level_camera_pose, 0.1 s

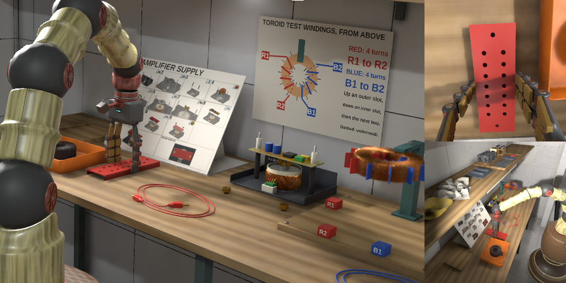R -210 563 1872, 0 100 0, -76 0 65, 71. Base. Camera 585, 1 25 97, 100 -6 0
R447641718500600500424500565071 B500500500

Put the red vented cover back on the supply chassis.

R448640718500600500424500565062
